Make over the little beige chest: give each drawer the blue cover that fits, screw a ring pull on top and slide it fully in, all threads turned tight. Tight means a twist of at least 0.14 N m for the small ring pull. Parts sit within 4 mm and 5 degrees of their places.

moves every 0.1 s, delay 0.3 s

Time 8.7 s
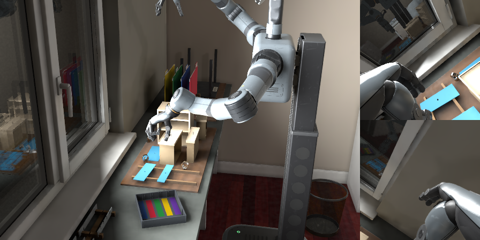C522 R487584799500600500402500519096t517487622i529606623m506607625r482607621e573590833 L479704676500600500597499476035t517479624i526428625m506428625r487459567e551634596

L508538498
L506526499
L503513500
hold
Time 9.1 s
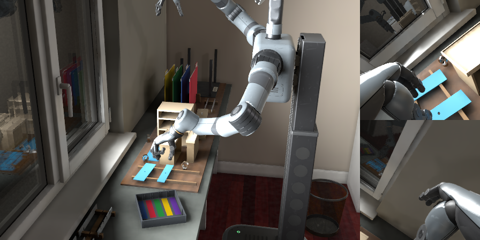C522 R487584799500600500402500519096t517487622i529606623m506607625r482607621e573590833 L483724675500600500597500476035t517479624i526428625m506428625r487459567e556646599

hold
hold
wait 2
L499499499
hold
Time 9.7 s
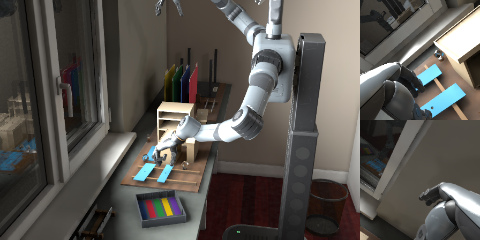C522 R487584799500600500402500519096t517487622i529606623m506607625r482607621e573590833 L484727675500600500597500476035t517479624i526428625m506428625r487459567e557648600

hold
L500501500
L501508500
L501516500499501500500e499507504
L501518500e499508505
L500515501e501509505
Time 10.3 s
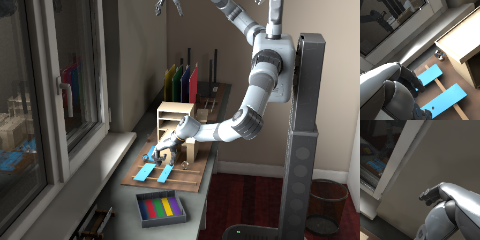C522 R487584799500600500402500519096t517487622i529606623m506607625r482607621e573590833 L484727675500600500597500476035t517479624i526428625m506428625r487459567e557649600

L501514500e502508504
L501511500
L500506500
hold
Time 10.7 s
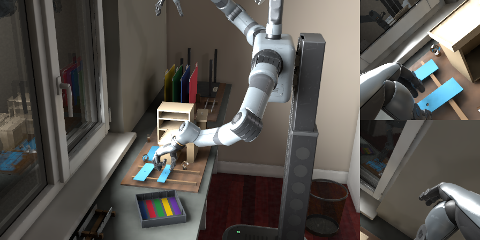C522 R487584799500600500402500519096t517487622i529606623m506607625r482607621e573590833 L484734675500600499597500475035t517479624i526428625m506428625r487459567e557652601

hold
hold
Lt500494500i499506500m500505500
hold
Lt500494500i499506500m500505500
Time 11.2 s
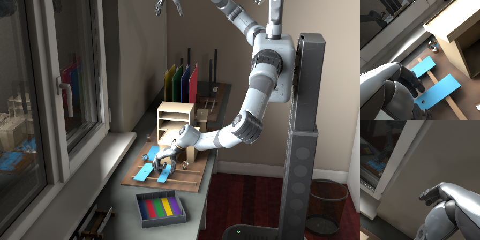C522 R487584799500600500402500519096t517487622i529606623m506607625r482607621e573590833 L484737675500600499597500475035t517479624i526428625m506428625r487459567e557654602

Lt500499500i500501500m500505500
Lt500497499i500502499m500501499
Lt500493498i500504499m500502499r500500498
Lt500491498i500505499m500503499r500500497
Lt500492498i500505499
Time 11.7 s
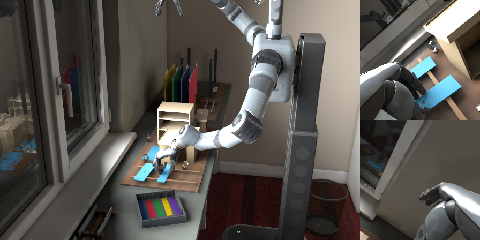C522 R487584799500600500402500519096t517487622i529606623m506607625r482607621e573590833 L484737675500600499597500475025t517475624i525433625m506433625r487459567e557654602

Lr500500497
Lm500503499r500500497
Lr500500497
L501497499r500500497
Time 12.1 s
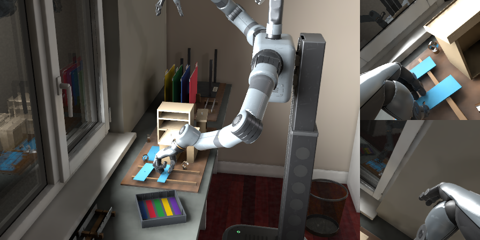C522 R487584799500600500402500519096t517487622i529606623m506607625r482607621e573590833 L484737675500600499597500475018t517470623i525436624m506434624r487459564e557653602

L501490499
L499480500r500499497
L499471501
L499462504
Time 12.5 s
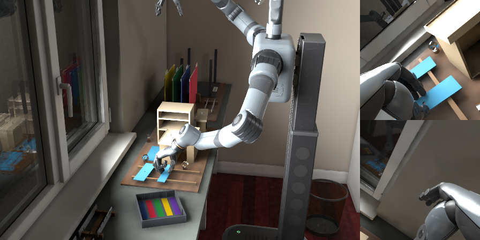C522 R487584799500600500402500519096t517487622i529606623m506607625r482607621e573590833 L484735675500600499597500475018t517470623i525437624m506434624r487459560e557652602

L497454509r500499498e490477493
L496452516e485481498
L495453524500499500500e482489503
L497457531
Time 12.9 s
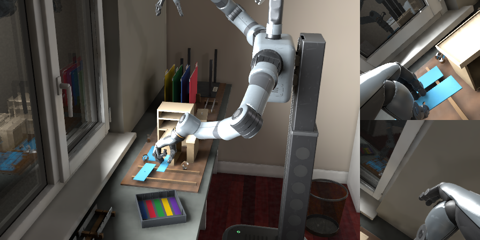C522 R487584799500600500402500519096t517487622i529606623m506607625r482607621e573590833 L484719677499600500597500475018t517470623i525437624m506434624r487458558e555644598

L500462537500499500500
L505469542500498500500t501497500i500501500m500502500
L512479544500498499500t500504502i500498501m500500501r500502510
L510489529t500502502i500501501m500503501
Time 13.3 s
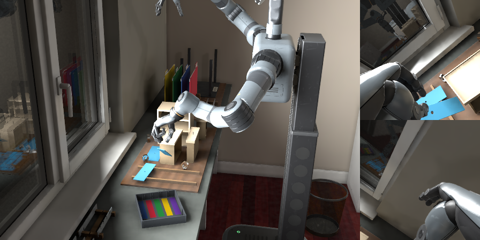C522 R487584799500600500402500519096t517487622i529606623m506607625r482607621e573590833 L482702687499600500597501476012t517466622i525439623m506436624r486458556e549642600

Lt499500501i500502501m500504501
L500500500t500496500i500504500m500505500r500500503
Lt500495500i500505500m500505500
Li500505500m500505500
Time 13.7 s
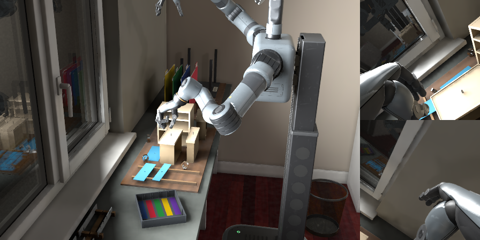C522 R487584799500600500402500519096t517487622i529606623m506607625r482607621e573590833 L486694702500600500598500478011t517467623i525439625m506439625r487460566e539649610

Lt500496500i500505500m500505500
Lt499500500i500502500m500501500
L499506496t500508500i501491500m500491500
L498514489500501500500t500514500i501485500m500485500
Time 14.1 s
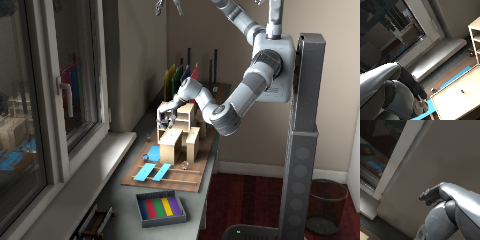C522 R487584799500600500402500519096t517487622i529606623m506607625r482607621e573590833 L486694702500600500598500478000t517462623i524445625m506445625r487460567e539649610

L497523482500502500500t500516500i502484500m500484500
L496531476500502500500i501489500
L494536473500503500500
L494539472500504500500
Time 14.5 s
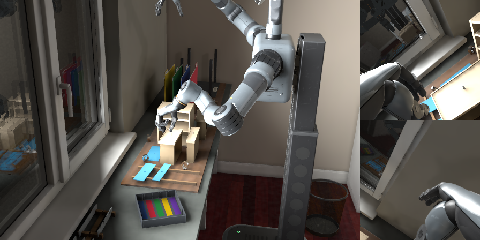C522 R487584799500600500402500519096t517487622i529606623m506607625r482607621e573590833 L485700698500600500597500477025t517473624i525433625m506432625r487460567e543649608

L494538472500503501500e514496490
L495535474501503501500
L496529478
L497522483500501500500
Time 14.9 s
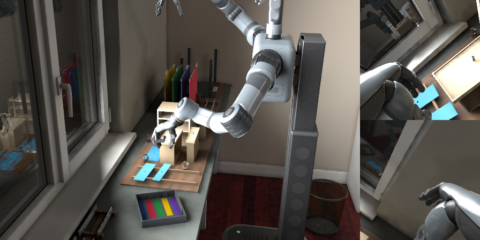C522 R487584799500600500402500519096t517487622i529606623m506607625r482607621e573590833 L482717686500600499596500472035t517479623i526427625m506428625r487460567e550647602

L498513490
hold
hold
hold
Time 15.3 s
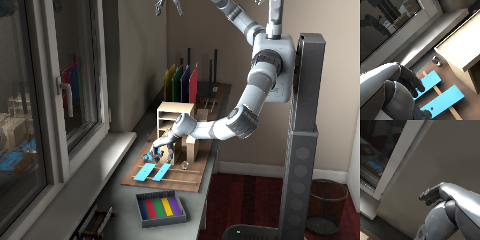C522 R487584799500600500402500519096t517487622i529606623m506607625r482607621e573590833 L481727678500600500595500470036t517479623i526427625m506428625r487460567e553648601

hold
hold
L501500501
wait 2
L499509499
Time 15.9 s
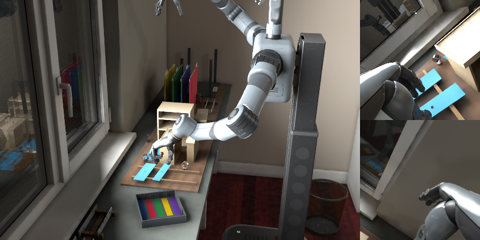C522 R487584799500600500402500519096t517487622i529606623m506607625r482607621e573590833 L481727678500600500595500470036t517479623i526427625m506428625r487460567e553648601

L498517499
L499519499
L499516499
L499513499
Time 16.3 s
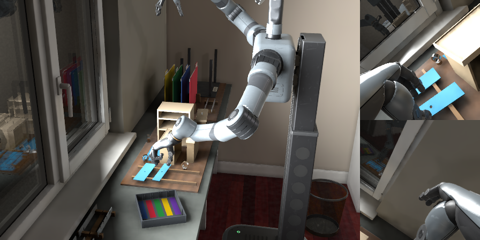C522 R487584799500600500402500519096t517487622i529606623m506607625r482607621e573590833 L481730678500600500595500470036t517479623i526427625m506428625r487460567e553650602

L500510500
L501506500
hold
hold
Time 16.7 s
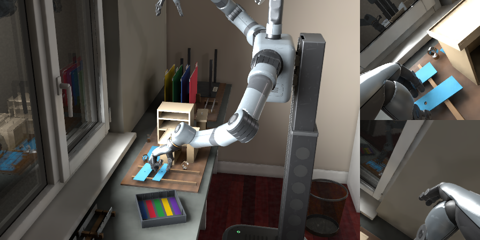C522 R487584799500600500402500519096t517487622i529606623m506607625r482607621e573590833 L480736678500600500595500470036t517479623i526427625m506428625r487460567e554654604

Lt500497500i500503500m500503500
L500500500t500495500i500505500m500505500
Lt500495500m500505500
Lt500495500i500505500m500505500
Lt500496500i500505500m500505500
Lt500496500i500505500m500501500
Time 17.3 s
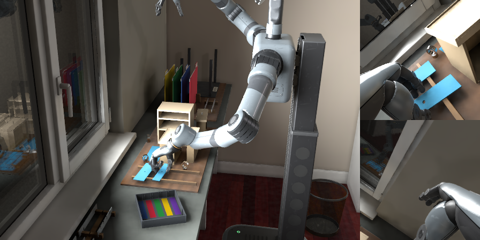C522 R487584799500600500402500519096t517487622i529606623m506607625r482607621e573590833 L480737678500600500595500470029t517476623i526431625m506431625r487460567e554654604

Lt500496500i500505500m500499500
Lt500496500i500505500
Lt500496500i500505500
Lt500498499i500502499m500502499
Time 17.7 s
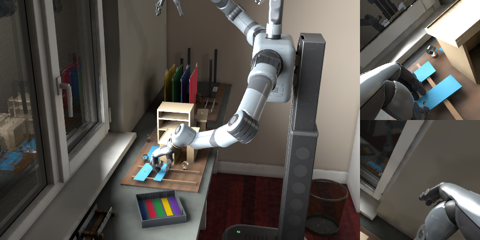C522 R487584799500600500402500519096t517487622i529606623m506607625r482607621e573590833 L480737678500600500595500470020t517471624i525436625m506435625r487460567e554654604

Lt501494498i500503498m500504498r500500498
Lt501492497i500504498m500505498r500500497
Lt501492498
Lr500500497
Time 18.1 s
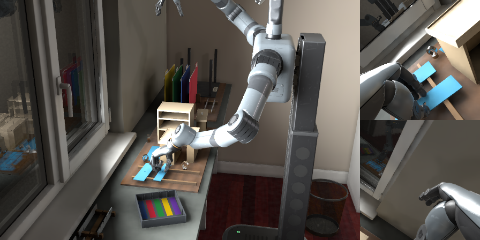C522 R487584799500600500402500519096t517487622i529606623m506607625r482607621e573590833 L480737678500600500595500470018t517470624i525438625m506435624r487460566e554654604

Lr500500497
Lr500500497
hold
L500500500r500500497
L500493500
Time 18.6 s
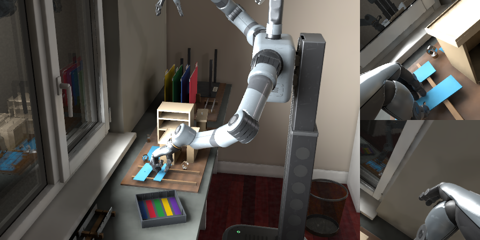C522 R487584799500600500402500519096t517487622i529606623m506607625r482607621e573590833 L480737678500600500595500470018t516470623i525438625m506435624r487460562e554654604

L500484500
L499472500r500499498
L499462500e493475489
L497452501
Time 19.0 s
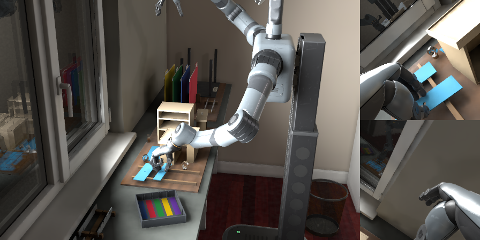C522 R487584799500600500402500519096t517487622i529606623m506607625r482607621e573590833 L480734678500600500595500470018t516470623i525438625m506435624r487460559e554652603

L496447503r500499499
L495446508
L494447515
L498454527500498499500
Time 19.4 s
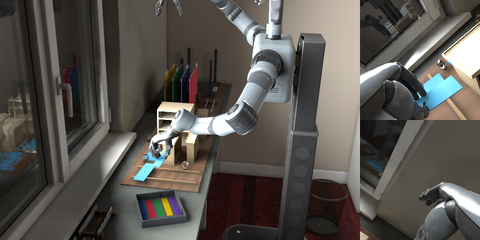C522 R487584799500600500402500519096t517487622i529606623m506607625r482607621e573590833 L479714678499600500595501470018t516470623i525438624m506435624r487458557e551641599

L504462538500497499500e475505516
L513477545500496500500e474517523
L522490548500496500500
L529504546500496500500
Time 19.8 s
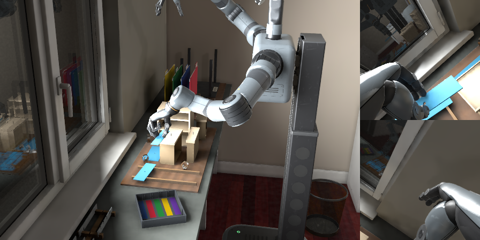C522 R487584799500600500402500519096t517487622i529606623m506607625r482607621e573590833 L478694689500600500596500472018t516470623i525438624m506435624r487458556e543637602

L534513542500496500500
L538520535500497500500
L541524530500498500500e499528526
L542526525e503525523
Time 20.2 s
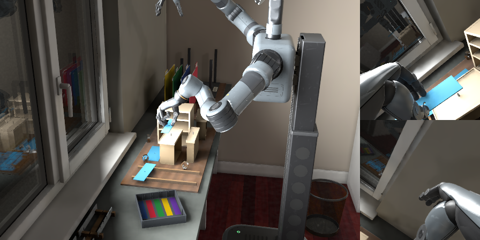C522 R487584799500600500402500519096t517487622i529606623m506607625r482607621e573590833 L488693707500600500598500478018t516470623i525438624m506435624r487458556e536647611

L540524521500499500500e506523520
L533515518
L523506515
L512502509
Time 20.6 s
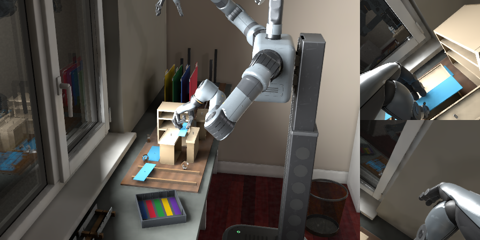C522 R487584799500600500402500519096t517487622i529606623m506607625r482607621e573590833 L508705721500600500598500481018t516470623i525438624m506435624r487458556e537662625

hold
hold
hold
hold
